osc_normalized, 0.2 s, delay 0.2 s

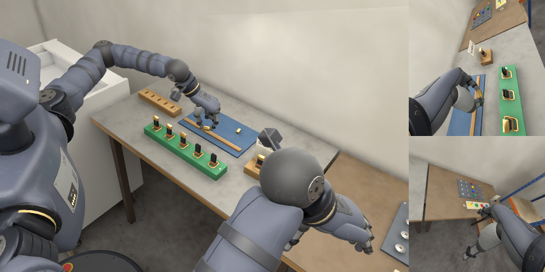R 579 -321 333, 0 0 -100, 100 0 0, 96, tips 15 -12 123, 21 106 124, 4 106 125, -13 107 122, -28 104 102. L 528 255 118, 0 1 -100, -92 40 1, 9, tips 15 -30 124, 15 -62 125, 6 -45 63, -10 -43 56, -22 -42 51. Base. Camera 313 -547 802, 19 73 -66, 97 -22 3

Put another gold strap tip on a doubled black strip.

[0.000, 0.000, 0.000, 0.000, 0.000, 0.000, -1.00, 0.000, 0.000, 0.000, 0.000, 0.000, 0.000, 0.000, 0.000, 0.000, 0.000, 0.000, 0.000, 0.000, 0.000, 0.000, -0.080, -0.093, -0.021, 0.003, 0.004, -0.268, 1.00, 0.000, 0.000, 0.000, 0.000, 0.000, 0.000, 0.000, 0.000, 0.000, 0.000, 0.000, 0.000, 0.000, 0.000, 0.000, 0.000, 0.000, 0.000]
